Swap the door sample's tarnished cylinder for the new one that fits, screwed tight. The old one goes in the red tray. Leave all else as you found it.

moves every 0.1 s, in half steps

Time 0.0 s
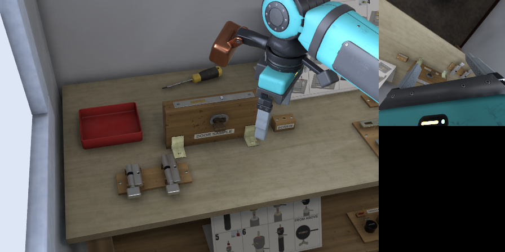C542 R544634404500600500447500415110

R501498498
B504498500
B514494500
B527489500
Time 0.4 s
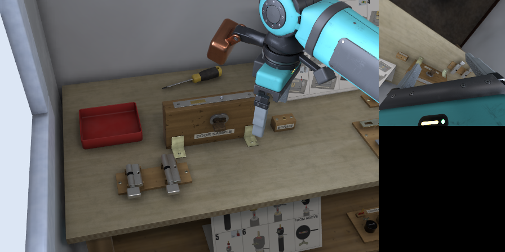C542 R542634407500600500447500415110

B540484499
B550481499
B555478499
B556477499
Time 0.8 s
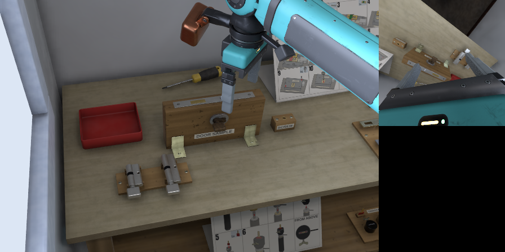C542 R529634426500600500447500415110

B554478499
B549481499
R502496494 B540485500
B527489500
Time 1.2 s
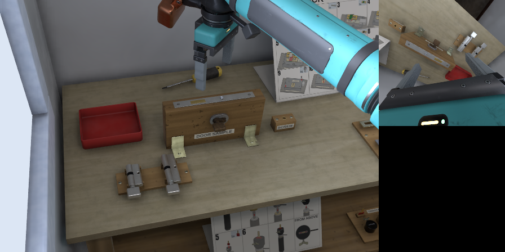C542 R517634442500600500447500416110

B513494500
hold
hold
hold
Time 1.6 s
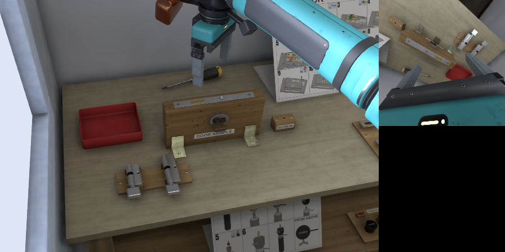C542 R517634443500600500446500416110

hold
R508512537501484503500
R517522576502466505500
R523534608502456507500
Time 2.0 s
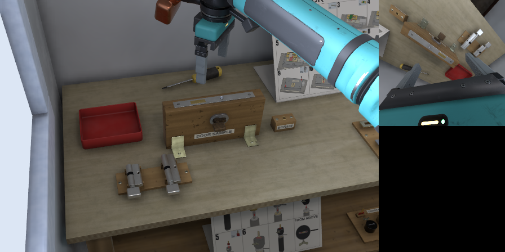C542 R518637452498600500457499409110

R525538613502454507476
R524538611502454507500
R525536609502452507500
R523538608502454507500
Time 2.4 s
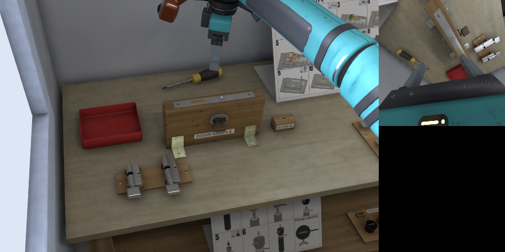C542 R522644472493600499486498401086

R523540608502456507500
R522546604502462505500
R524552600502466505500
R522562593502472505500
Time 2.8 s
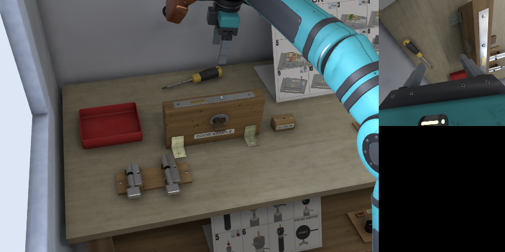C542 R526653492490599498510499401086

R523568591501478504500
R520574586501484503500
R522580582502490501500
R521584578502492501500
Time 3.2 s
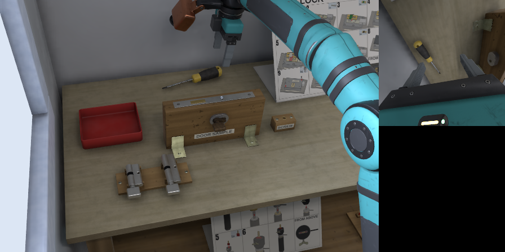C542 R530667508488599498520500402086

R520582575500494500500
R512574562500494500500
R504560542
R501532520
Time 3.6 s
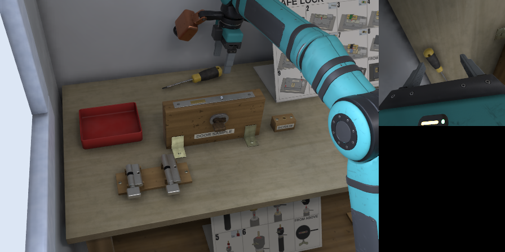C542 R531680518488599497523499403086

R502512507
hold
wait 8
R501494496
R502492494
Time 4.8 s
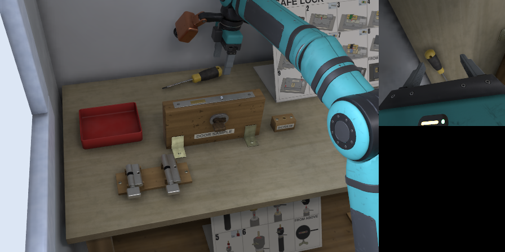C542 R532681519488599497523500403086

hold
hold
hold
R489508502499496508500
R478518507496494518500
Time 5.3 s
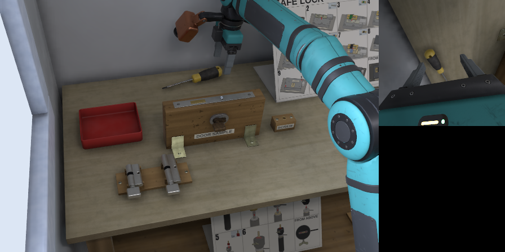C542 R531681519487599497523500403086

R473528510494492523500
R476534508493492525500
R482540502496494524500
R488544498495498520500
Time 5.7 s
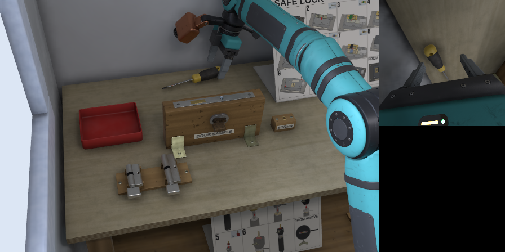C542 R527687521473596492528500404086

R491542495497500514500
R493536495497500508500
R495524496
R497510497499500502500
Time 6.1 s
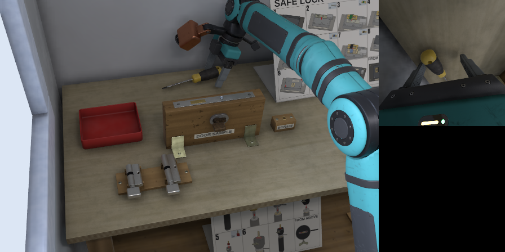C542 R525695520468594490528500404086

hold
hold
hold
R501496498500500500495
hold
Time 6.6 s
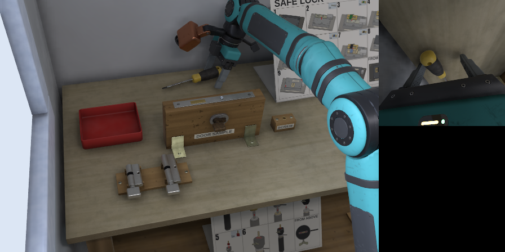C542 R525695520467594490528500404086

hold
R501496496502500501495
hold
R501496496500500500495
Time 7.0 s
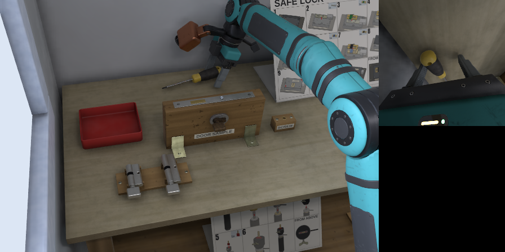C542 R525695520467594491528500404076

R501496498500500500500
R500498500500500500495
R501496498
R501496498500500500495
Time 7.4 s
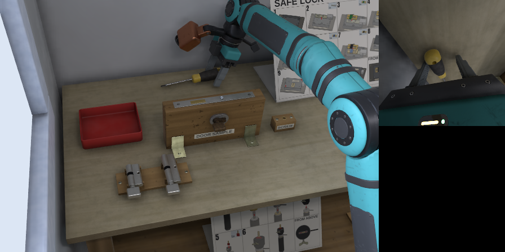C542 R525695520467594490528500404066

hold
R501496498500500500495
hold
R501496496500500500495
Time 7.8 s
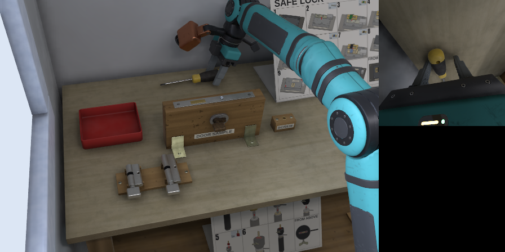C542 R525695520467594490528500404056

hold
R501496496500500500495
hold
R501498498500500500495
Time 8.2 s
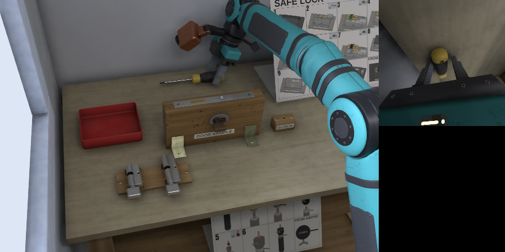C542 R525695520467594490528500404046

hold
R501498498502500501495
hold
R499496496500500500495
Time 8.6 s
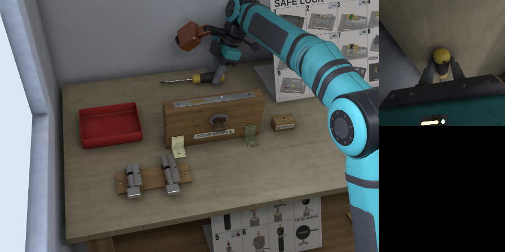C542 R525695520467594491528500404038

hold
R501496498
R501496498
R501496498502500501505
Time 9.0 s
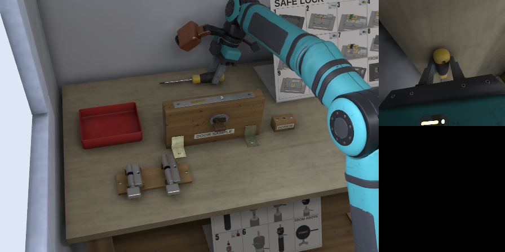C542 R525695520467594490528500404037

hold
hold
hold
R498494493500496500500
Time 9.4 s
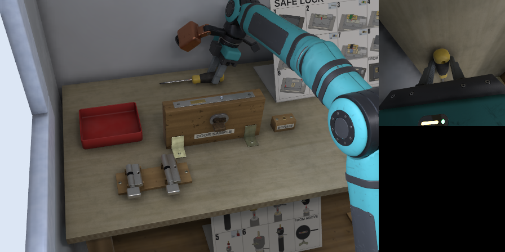C542 R525695520467594491528500404037

R495492490500492500500
R494490487500488500500
R493492485500486500505
R493498483500482500500
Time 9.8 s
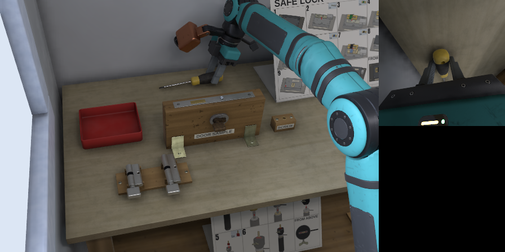C542 R524694519468594489534501406036

R492502482500478500500
R494502487
R496500492498492499511
hold
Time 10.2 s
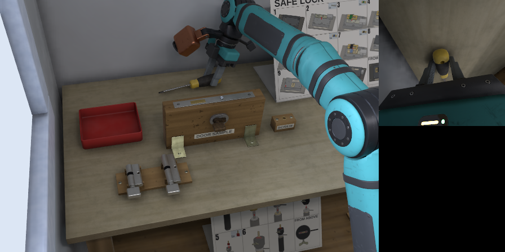C542 R523695517469594485543500410045

hold
hold
hold
R499496497499510504500
R499496497497518508500
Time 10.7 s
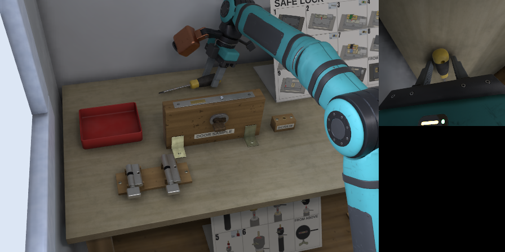C542 R523695517468594485542500409046

R499496497497526509500
R499494496497526509500
R499496497498518506500
hold
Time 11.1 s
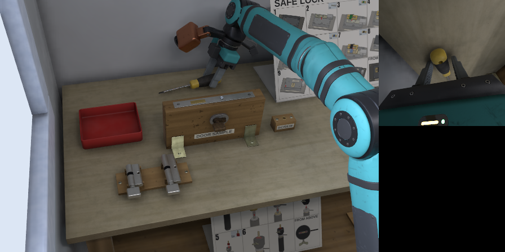C542 R523695516462592488528499404046

hold
hold
R501496496502500501495
hold
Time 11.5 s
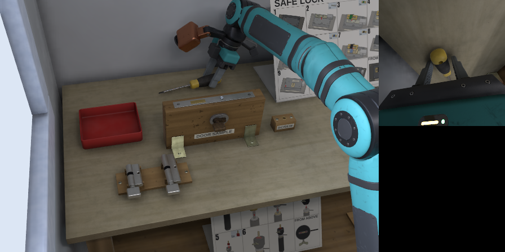C542 R522695516461591488528500404044

R501496498500500500495
R501496498500500500495
R501496498500500500495
R501496496500500500495
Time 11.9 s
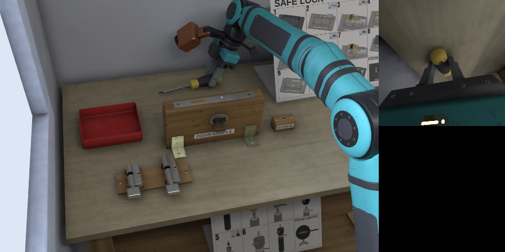C542 R522695516461591489528500404035

hold
hold
R501496498500500500495
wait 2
R501486498502502501500
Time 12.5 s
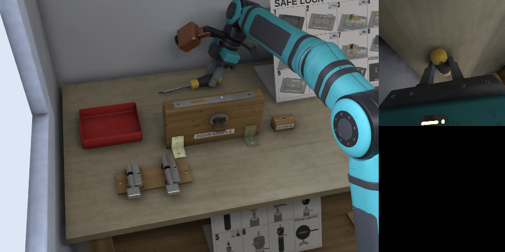C542 R522695516461591488528499404034

R501472498503502499500
R499450497507502487500
R495434496511500470500
R491418495513500452500
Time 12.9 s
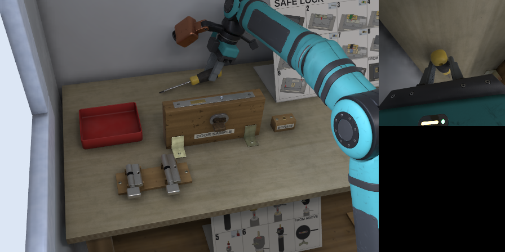C542 R522688516468594492527500404034

R489408494517500440500
R489406494517500434505
R487410493521500431500
R487418493519500430500
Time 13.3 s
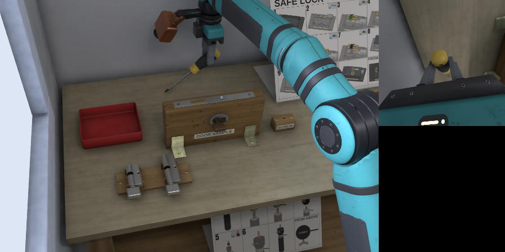C542 R520673516506600502527500404033

R486426493521500431500
R487434493519500430500
R489444494519502430500
R491454495519502430500
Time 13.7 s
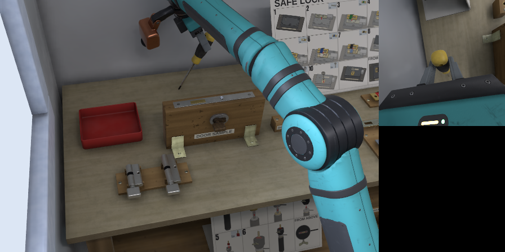C542 R518661515546588513527500404033

R493464495519500430500
R494472494519500435505
R491482495517500440500
R489492494512500455500
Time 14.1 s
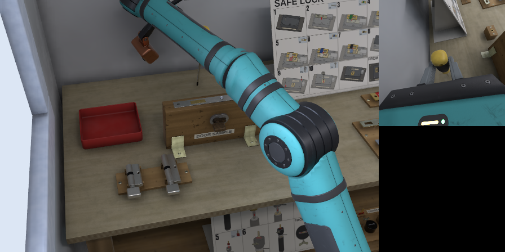C542 R517656515576561522527501404033

R487504493508500473500
R487510493499500502500
R487506493493500525500
R489506494487500542500
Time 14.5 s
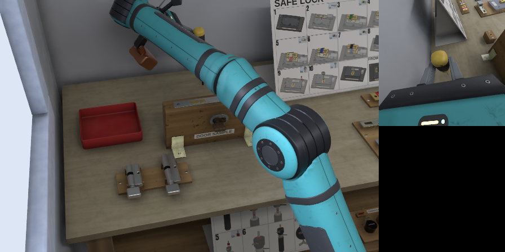C542 R515657514579557523527501404032

R493508495488500547500
R493510495487500548500
R492510497487500548500
R494510498486500550500
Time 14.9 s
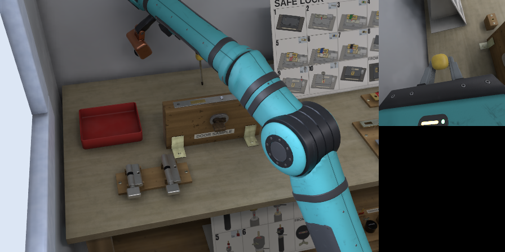C542 R513658514561577517527501404032

R494510498486500550500
R495510496486500550500
R497510497487500548500
R495508496486498550500
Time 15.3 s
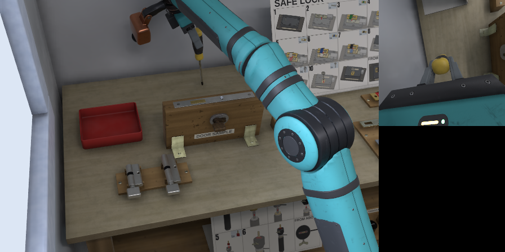C542 R512659513536593510527500404032

R497508497486500550500
R495506496486500550500
R497506497488500547500
R497506497490500533500
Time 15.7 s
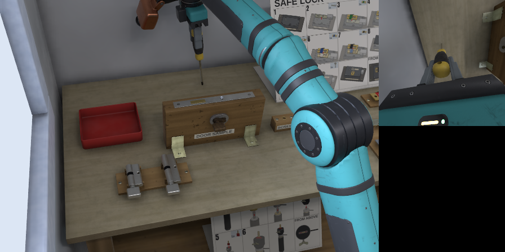C542 R512659513508600503527500404032

hold
hold
hold
hold
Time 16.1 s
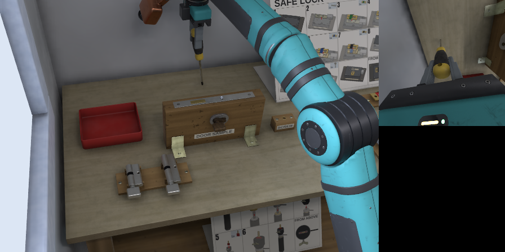C542 R511659513500600500527500404032

R510504501
R520504503
R528504506
R528504506
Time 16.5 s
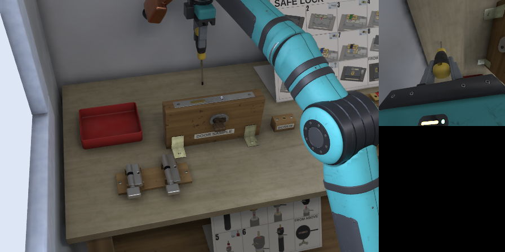C542 R514659514499600500527500404032

R518504502
hold
hold
hold
hold
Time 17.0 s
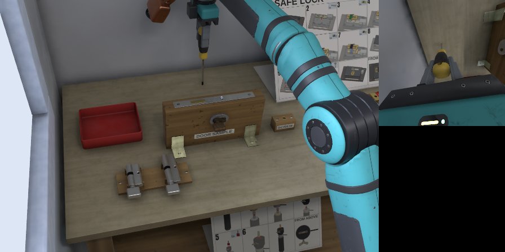C542 R516659514499600500527500404032

R501504498501500498490
hold
R501496498
R501484496
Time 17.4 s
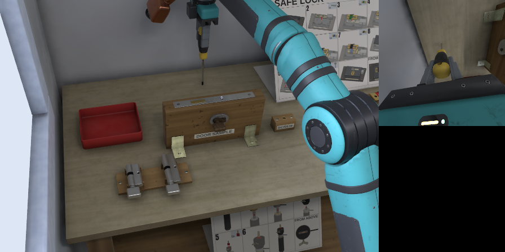C542 R516659515500600500527500404032

R504464482500508500500
R507442462502520501500
R513422441502534501500
R516412427500544500500
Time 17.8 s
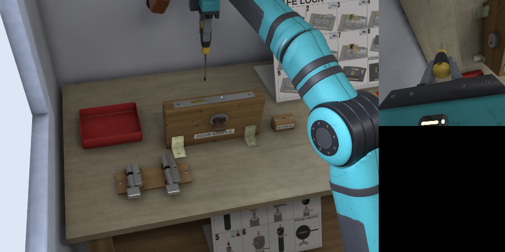C542 R517649508500600501513501401032

R516406419500558500500
R520408416500572500500
R520412416500590500500
R521414416500604500500
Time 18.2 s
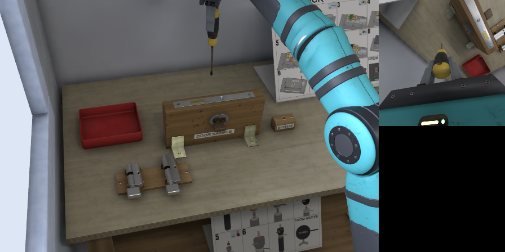C542 R521633493500600500466500406032

R521420418500614500500
R523424419500618500500
R523442417500618500500
R524460415500618500500
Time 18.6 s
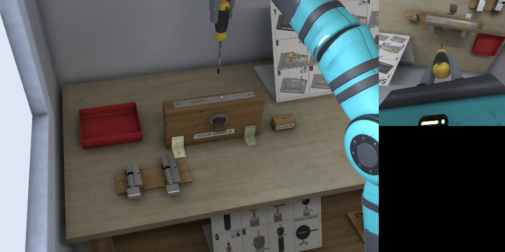C542 R525621479499600500411500454032

R524484415500618500500
R524496415500618500500
R526504416500618500500
R525506420500612500500
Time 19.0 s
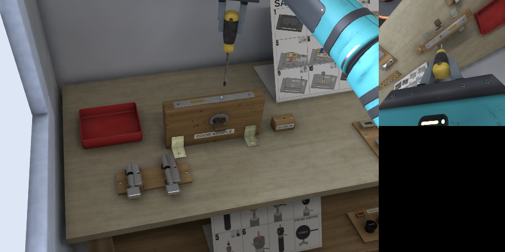C542 R529621464499600500403499526032

R518504443501578498500
R508500471
hold
hold
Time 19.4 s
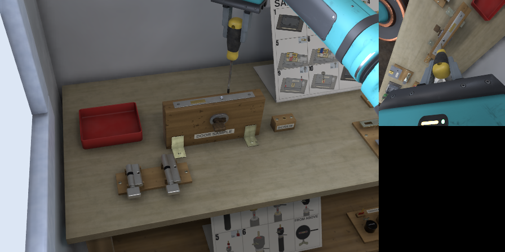C542 R530622460500600500413500549032

hold
hold
hold
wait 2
R492500497
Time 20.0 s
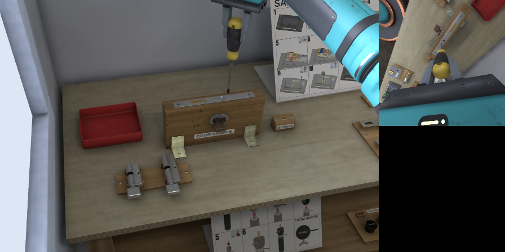C542 R530622460500600500413500549032

R484504496499502502500
R480506497
R482506498
R489506496500500500500
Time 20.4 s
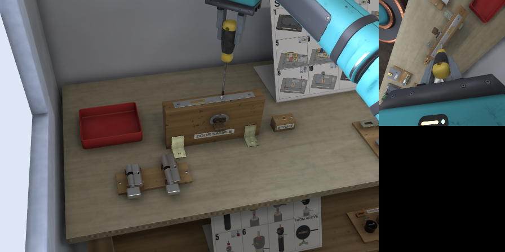C542 R527624460500600500413500549032

R495508496
R499510496
R501510496
hold
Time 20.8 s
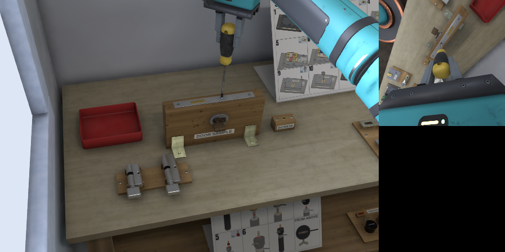C542 R527625459500600500413500549032

hold
hold
R496502501498468499500
R494502498500436500500
